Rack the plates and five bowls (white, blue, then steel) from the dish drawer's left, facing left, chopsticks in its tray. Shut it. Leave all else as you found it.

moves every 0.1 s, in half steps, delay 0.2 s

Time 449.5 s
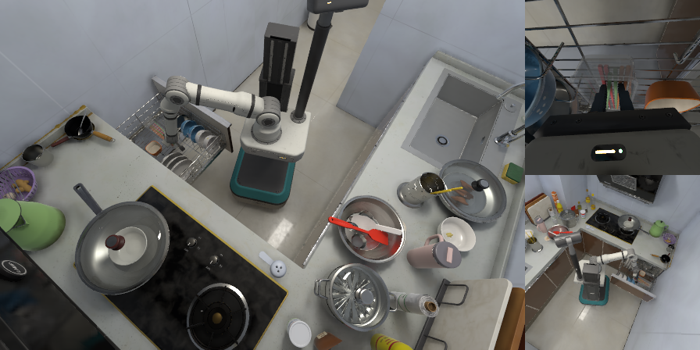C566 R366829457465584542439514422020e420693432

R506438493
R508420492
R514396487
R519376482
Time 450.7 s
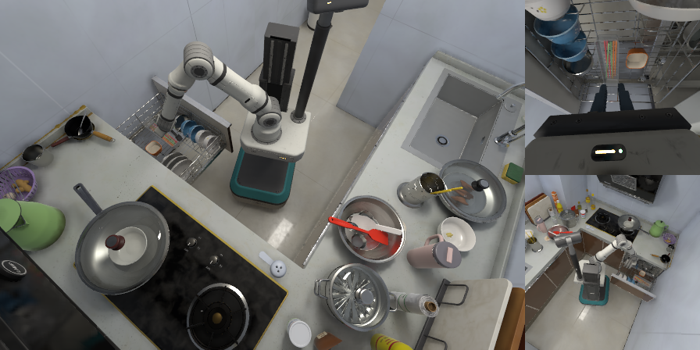C566 R384772429464587533443507418023e457643420

R589488374481492493500
R594488378481492493503
R597488381479492492500
R603488384479492492500
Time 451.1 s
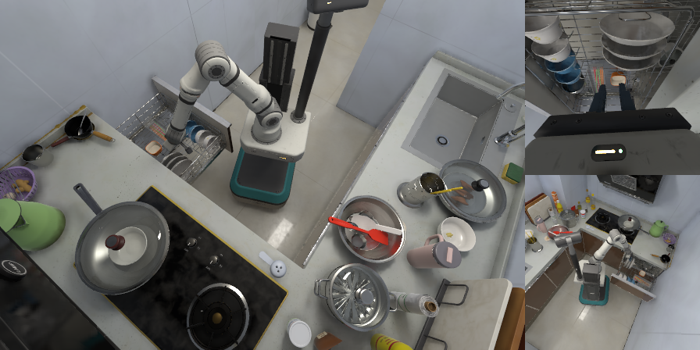C566 R402768402466592520447498415026e471637412

R607488390479492492500
R611488391477494492504
R614488396477494492500
R618488398475492491500
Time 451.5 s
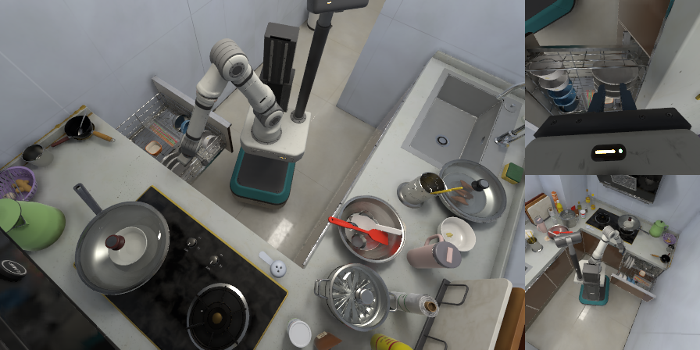C566 R422765381469595506451489413030e485632408

R621486401475492491500
R622484404474492489503
R626482407474492487500
R627480409472494487500
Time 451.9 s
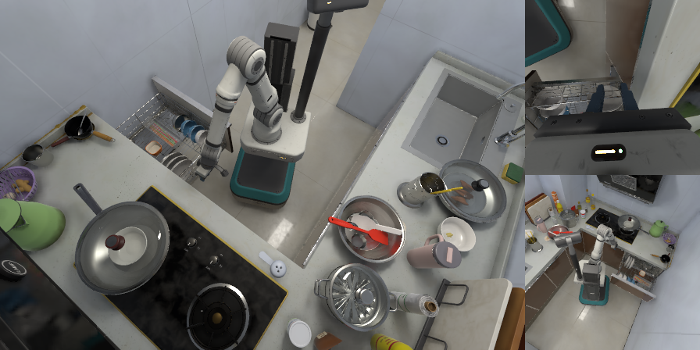C566 R447762359474596488455477414033e498628408

R631478412472494487500
R632474415472494487504
R633470417471494486500
R635468420471494484500
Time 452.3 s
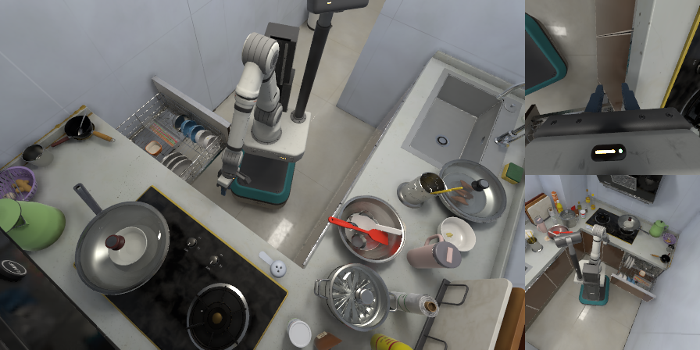C566 R477756338484593466456463418037e507627411

R638464422471496484500
R638460424472496482504
R633458434474498483500
R627458440475498483500
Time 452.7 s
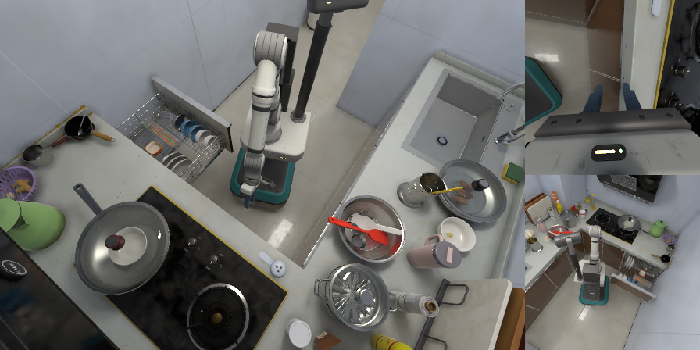C566 R504748322495585447454451426041e514626412

R631454443475498483500
R639448443476500481503
R644444447476500479500
R645442451477500477500
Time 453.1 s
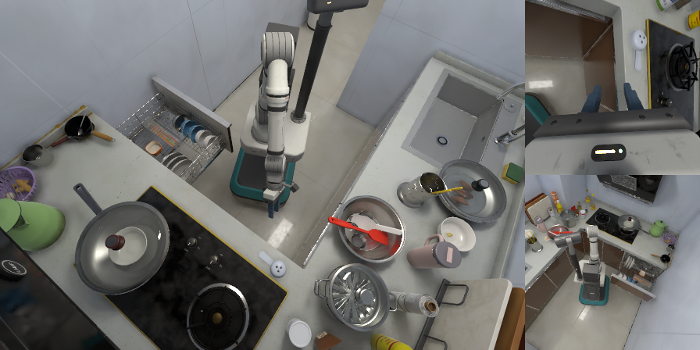C566 R531739310505574433448444435044e519626412

R646440457477502477500
R646438464477502475504
R646440472480502474500
R646440480482504475500
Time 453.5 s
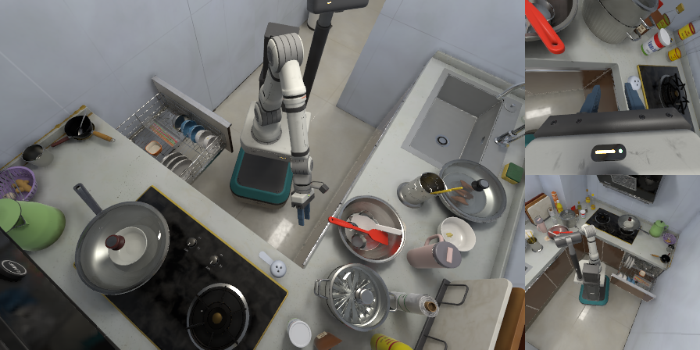C566 R557728302513562423439443444048e526627410

R648442487484506475500
R648446495484506475503
R645450505486506474500
R643450515489506472500
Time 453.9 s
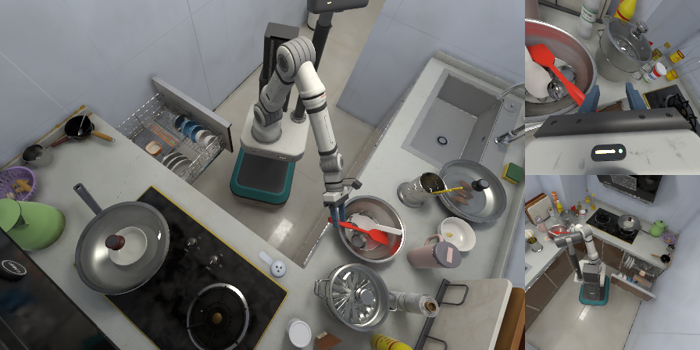C566 R592714298520547414426450455051e535629407

R642454525493508473500
R640462533494508474503
R639468545496508476500
R635472554498510477500
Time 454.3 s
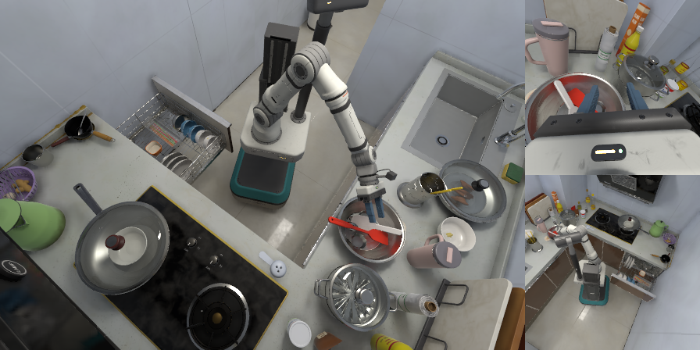C566 R623705303523537410415463463054e548633406

R630478565500510475500
R628488573504510476504
R621494583506510479500
R616500592509510482500
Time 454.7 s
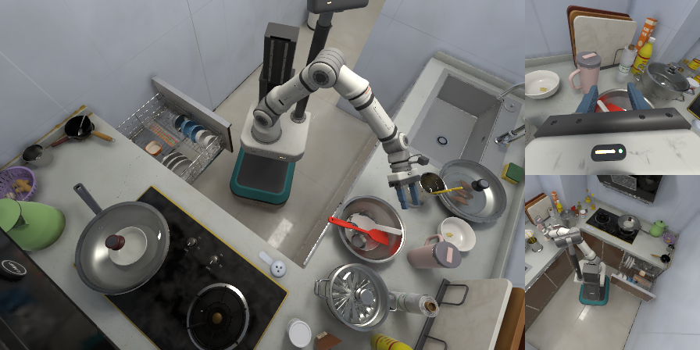C566 R651700316521534408407479471058e564639408

R607506598511510482500
R601514603512508485500
R590522592512508487500
R575528569511506488503
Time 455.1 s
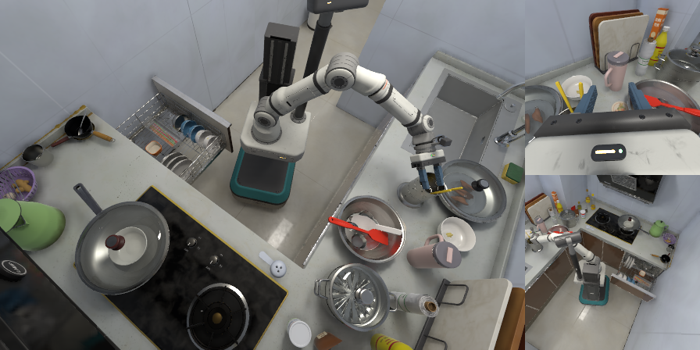C566 R675702337519538409403493477058e579648415

R552530530508504494500
R529524493
R509514480501500498500
R502506486
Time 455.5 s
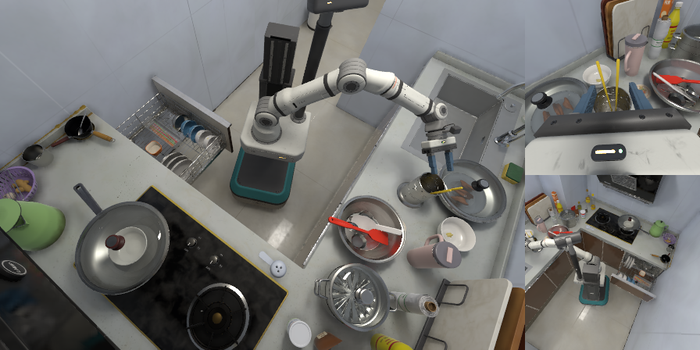C566 R686707346517542411402499481061e589657417

hold
hold
hold
hold
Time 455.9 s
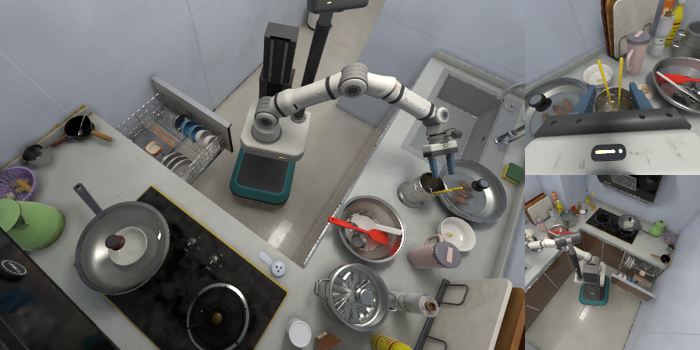C566 R687708344518542411402500480061e589658416

hold
R502506484
R507514467
R510520455500498500500
R510520453
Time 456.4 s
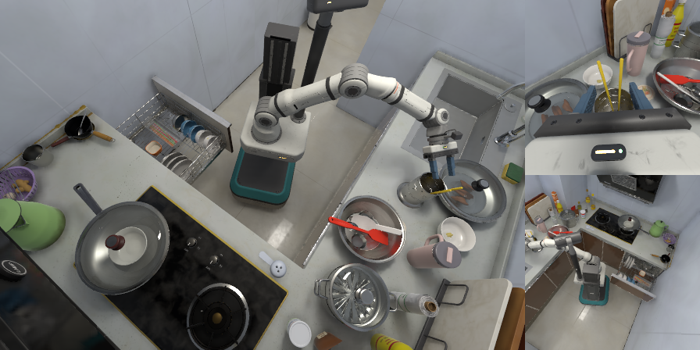C566 R688710340518542411402500480061e590659414

R508518454
R509520459
R507514465
R505512474
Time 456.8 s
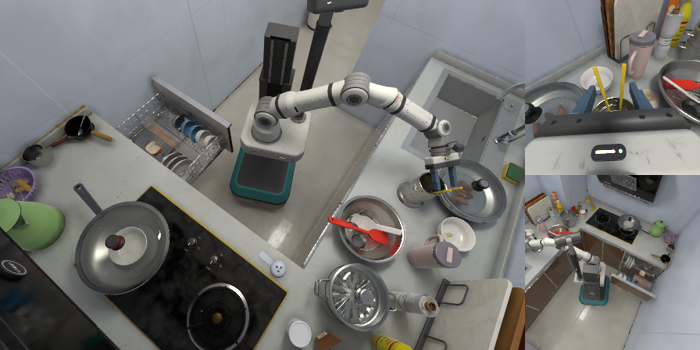C566 R690715329518542411402500480061e593664409

R504506486
hold
hold
R498500499500500500460
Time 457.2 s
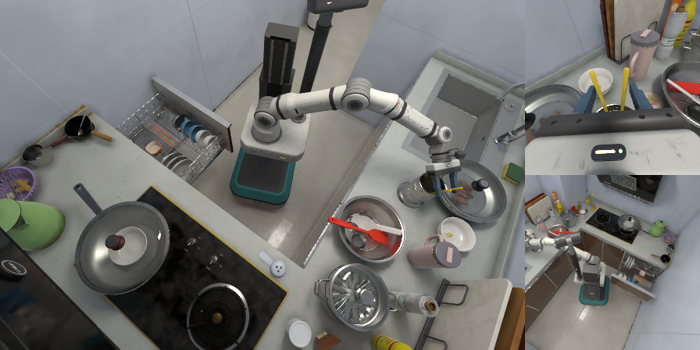C566 R691716327519542411402500480061e594667407

R500500500500500500460
R500498500500500500460
R500500500500500500460
R500500500500500500468
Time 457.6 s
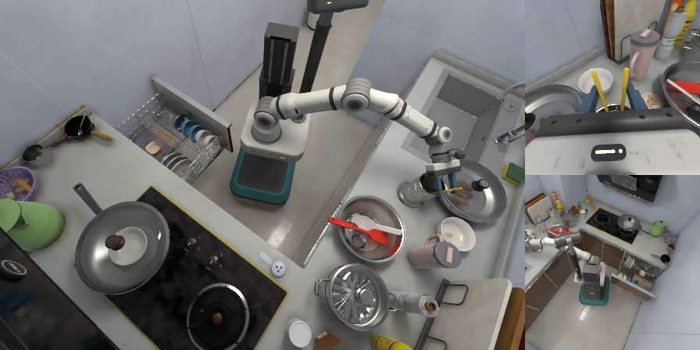C566 R690716327519542411402500480041e594667407

R500500500
hold
hold
hold
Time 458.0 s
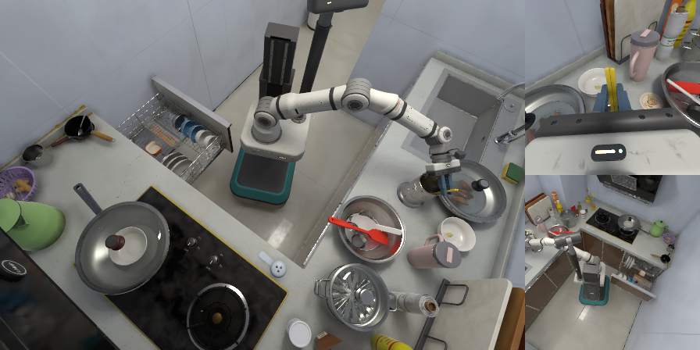C566 R691716327519542411402500479013e594667407

hold
hold
R500500500500500500506
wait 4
R499480498
R499458498
R488428505
R480408513
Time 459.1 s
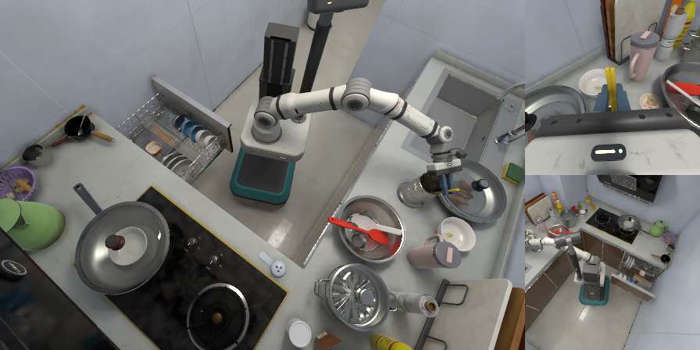C566 R690712326519542411402500479013e593666407

R472386520
R467378524
R455380532
R439394536
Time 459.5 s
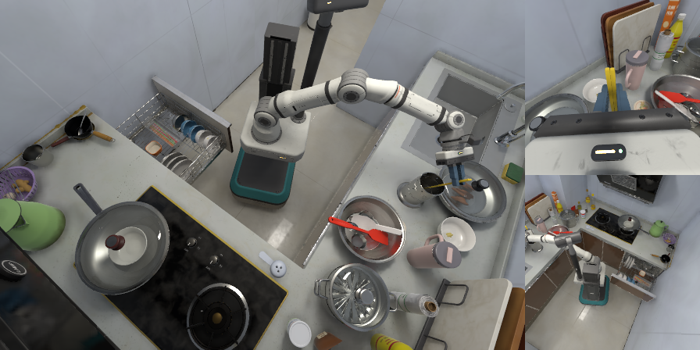C566 R684686331519542411402500479013e585655411

R410434526497500503500
R384472507494502507500
R372490458493502511500
R373494417492504514500
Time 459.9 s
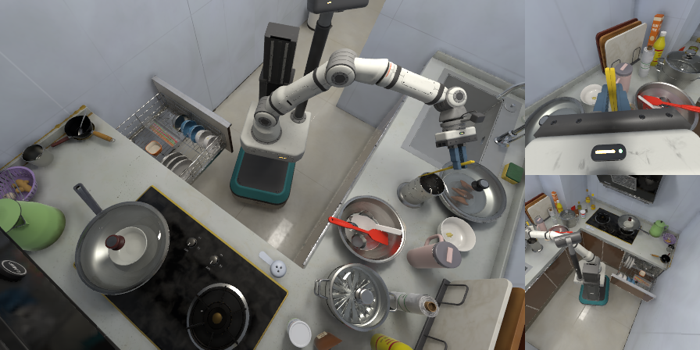C566 R667674335518540410402497479013e568640416

R370500398491504518500
R366502405489504520500
R361504416491502520500
R357510421492502521500
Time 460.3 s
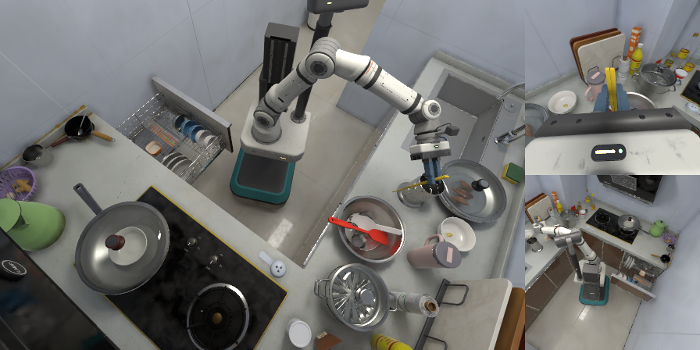C566 R634673314510535407403482482013e551632414

R352516432496502524500
R350522442498502524500
R347526452498502524500
R345530461500502525500
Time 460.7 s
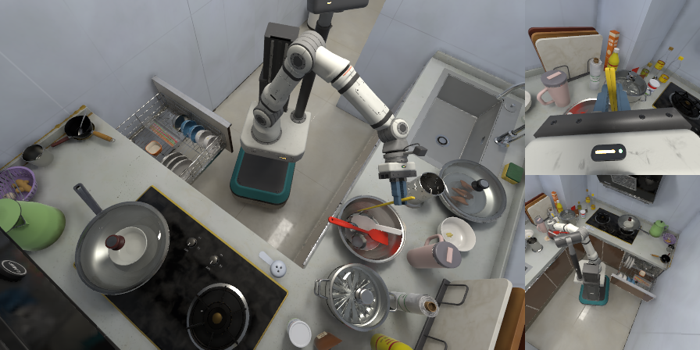C566 R606676301505534406407467483013e536628415

R344536474504500526500
R344540482506500526500
R343546492507502527500
R344552503509502527500
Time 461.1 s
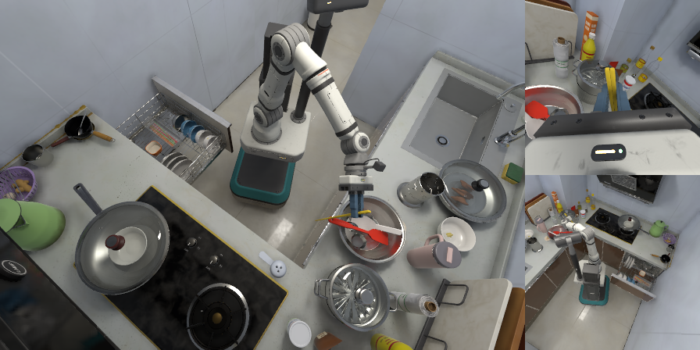C566 R573684295499536407415451482013e524625420

R346556513512500526500
R347560522516500527500
R351564531518500525500
R354568538521500524500
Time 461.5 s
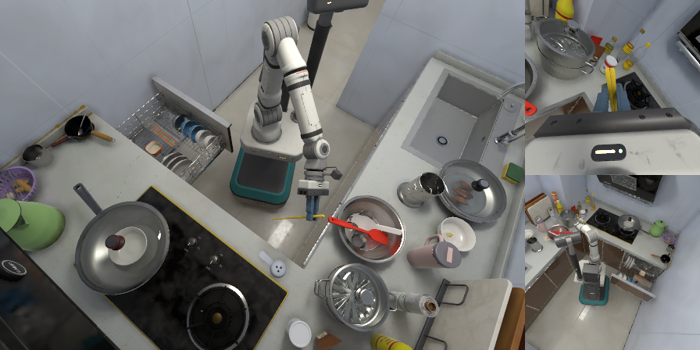C566 R539696297492543410426437477013e518624427

R355570547525502523500
R360572554527502524500
R364574562527500522500
R364574568530500518500
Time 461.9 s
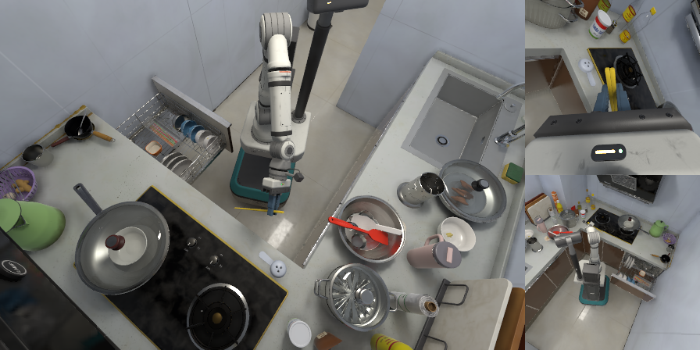C566 R508711308483556419438430465013e516624432

R365572574533500515500
R366572579534502513500
R367572583534502511500
R368570587537502510500
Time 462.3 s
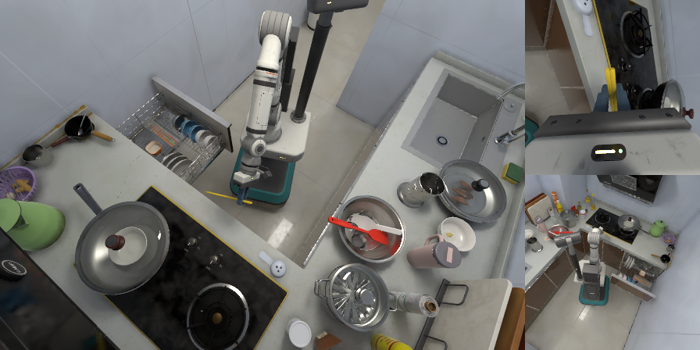C566 R480726324477571433446434448013e515624431

R368566592537502508500
R367562596536502505500
R368558600535502501500
R370552602533504498500
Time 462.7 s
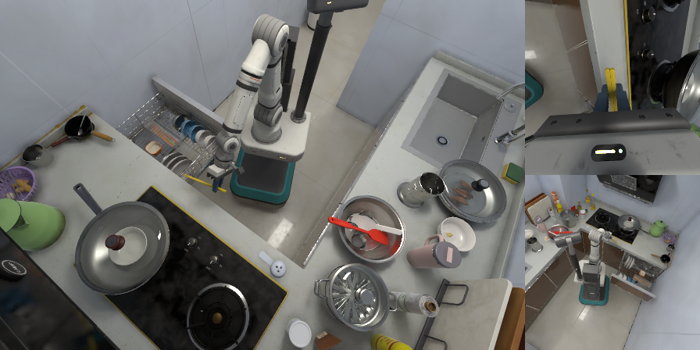C566 R449741346474586457448449431013e509624424

R371548605533504500500
R375546608531502500500
R380544611528504497500
R384542612528504495500
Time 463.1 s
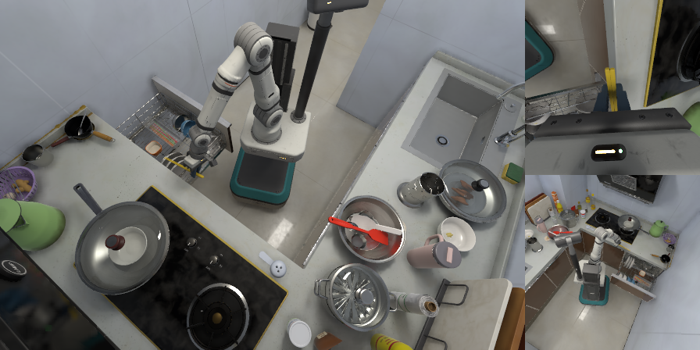C566 R423751370475594478446468422013e494627418

R387542615526504494500
R392542621524504496500
R397542626524502496500
R403544627522502495500
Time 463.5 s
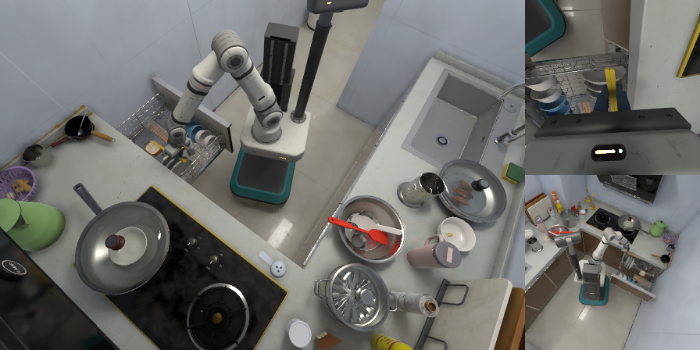C566 R403759392479598494443483419013e475634418

R408546629520504495500
R414548632520504495500
R421550636520504495500
R429556636518504494500
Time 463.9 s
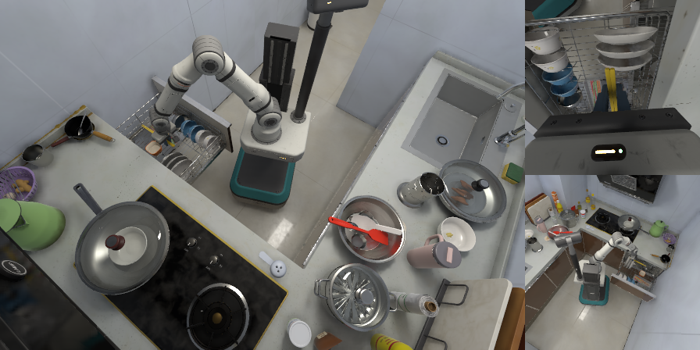C566 R384769421485598509441498419013e457643424

R438566626516504494500
R446580610516502496500
R456596588511502499500
R464606565506502500500
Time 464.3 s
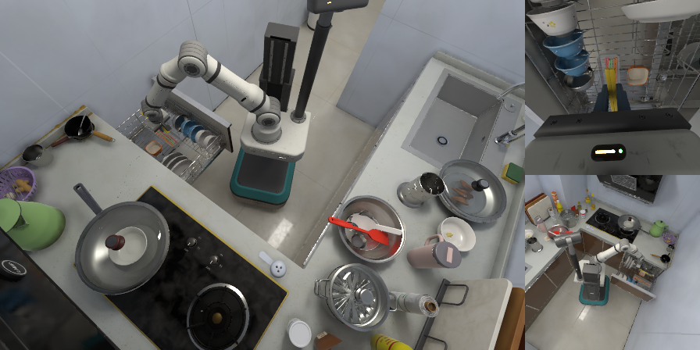C566 R372783449490597521439511421013e441657434

R471608538504500499500
R477600517
R484576504
R489548501
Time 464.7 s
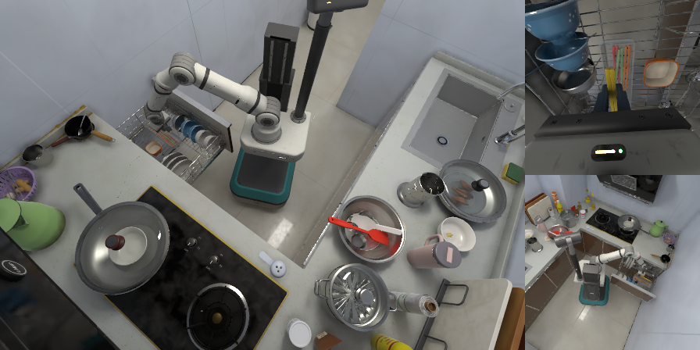C566 R366806459492597524439515422013e428675440

R494524498
hold
hold
hold
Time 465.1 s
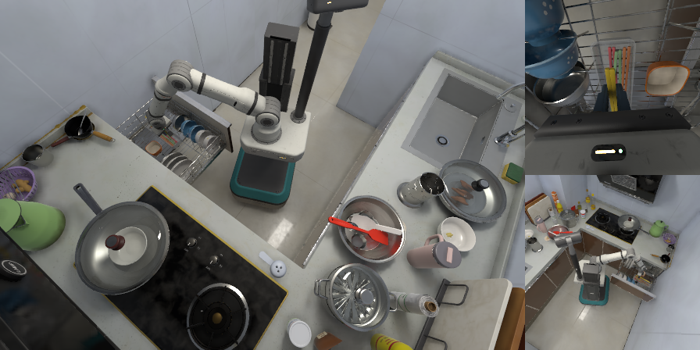C566 R365812459492597524439514422013e426680440

hold
R502516501
R503536503
R503548505
R503550505
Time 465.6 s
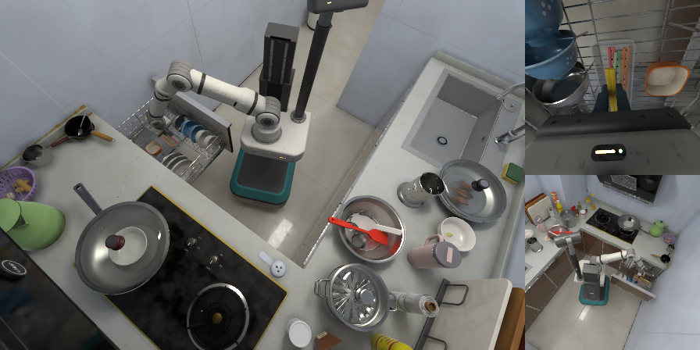C566 R366815459492597524439514422013e424683440

R501546504
R501538502
R500530500
R500524500
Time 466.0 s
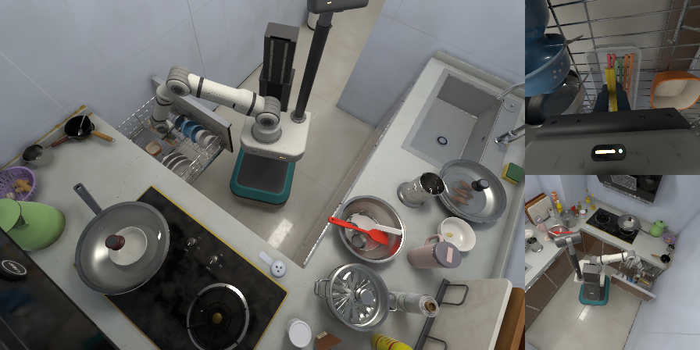C566 R366825460492597524439514422013e421690441

R500514500
R500504500499500502510
R500498500499500502507
hold
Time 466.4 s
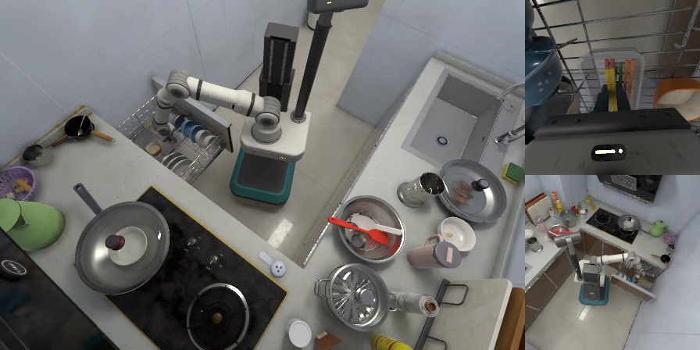C566 R366829460491597524439514422013e421693441

R500500500
hold
hold
hold
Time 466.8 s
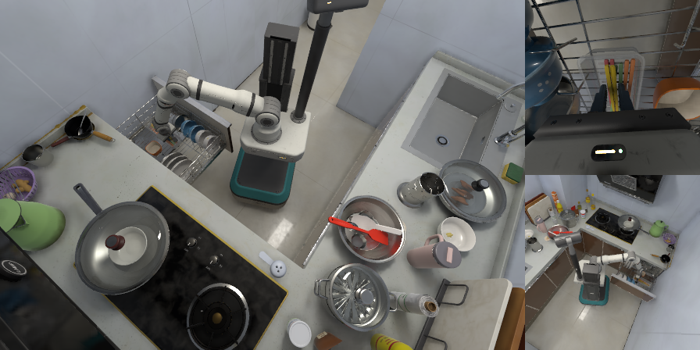C566 R366829460491597524439513422020e421693441

hold
E494498
E475494
E446488
E413481
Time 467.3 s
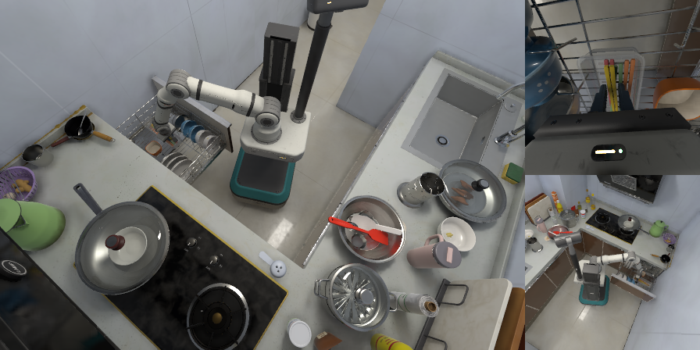C566 R366829460491597524439513422020e421693441

E384474
E361469
E347466
E342465
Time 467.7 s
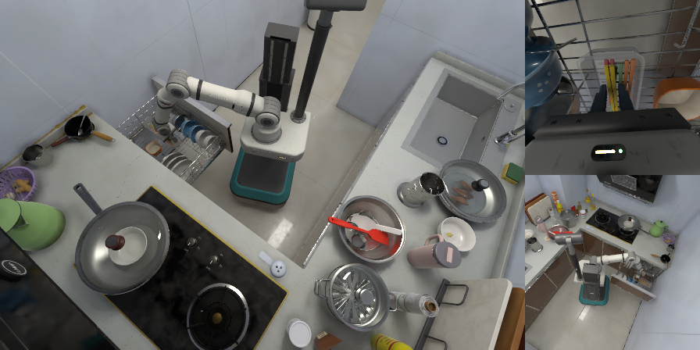C566 R366829460491597524439513422020e421693441

E348466
E364470
E388475
E419482
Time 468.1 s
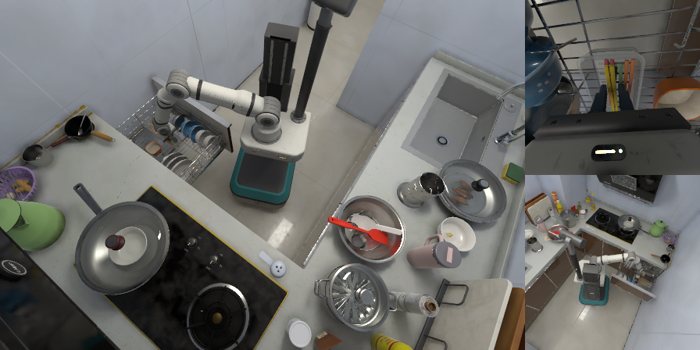C566 R366829460491597524439513422020e421693441

E453490
hold
hold
hold
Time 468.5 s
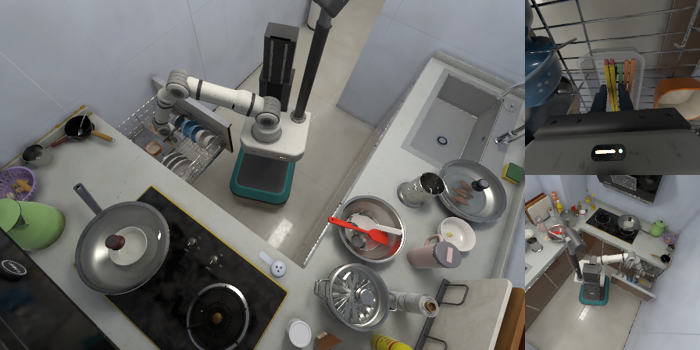C566 R366829460491597524439513422020e421693441

hold
hold
hold
R501480498
R501460498
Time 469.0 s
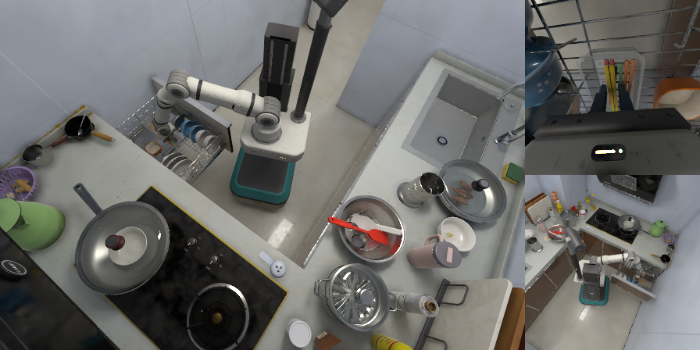C566 R366829460491597524439513422020e421693441

R502442496
R504430495
R508408491
R515388485
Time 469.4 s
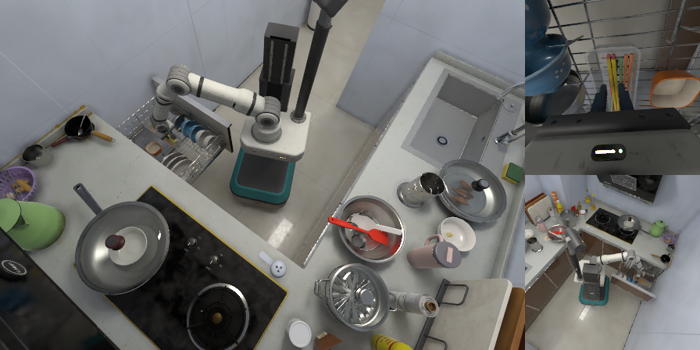C566 R366818460491597524439513422020e424683440

R521376483
R524372486499504497500
R524374506495516498500
R521382531488530497497
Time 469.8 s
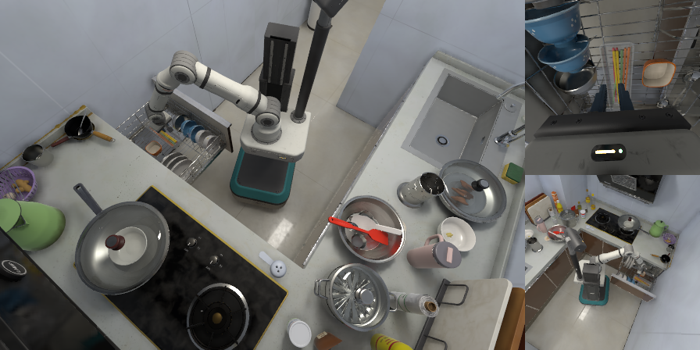C566 R370792457491597524438513422020e436664438

R517412565477548497500
R513444589469562495500
R509472598462568496500
R506486595457566499495
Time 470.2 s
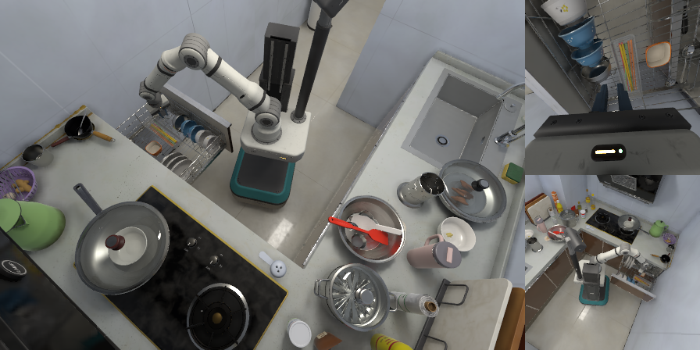C566 R374771472500600507413503451017e445654447

R501490592451564502500
R497490591447562505500
R494490589446560509500
R488488591443556514497
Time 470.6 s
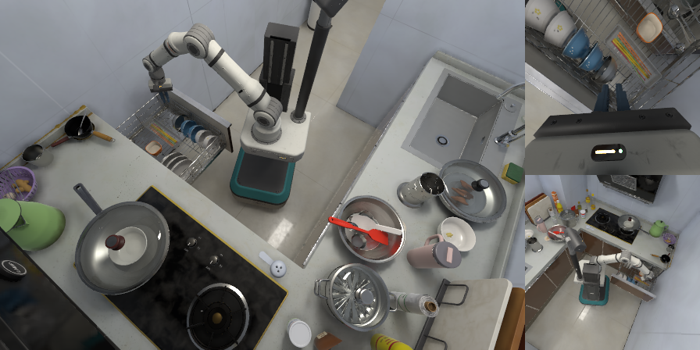C566 R375770489495597476401493492012e447660467

R488488597443554521500
R489488604443552525500
R492488612443548530500
R498498615449544532500
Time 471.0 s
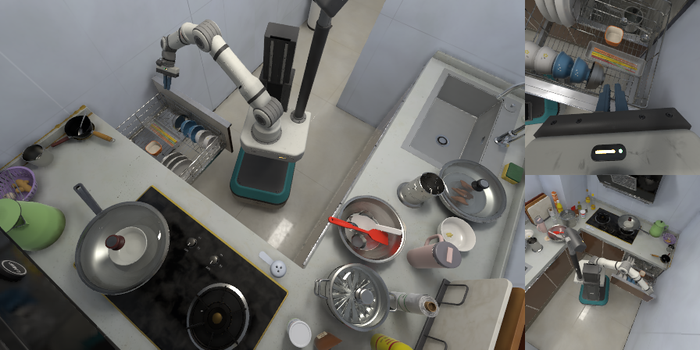C566 R373767510466577446408486537008e451672489

R506534596459534528500
R507572569473524521503
R504598537486514511503
R501604512496506505503
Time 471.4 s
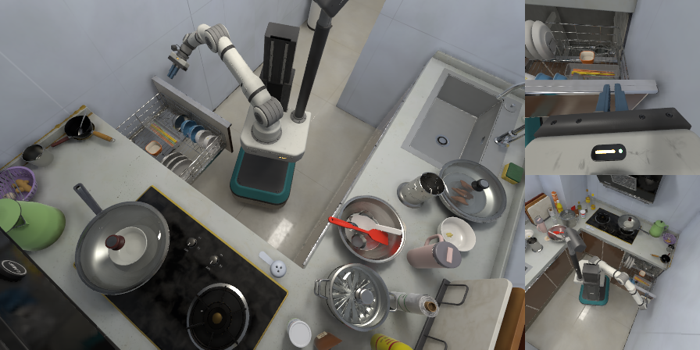C566 R374774531438549438424485564008e457691507

R490590487500500500496
R480566471
R474536465
R475516463502502501500
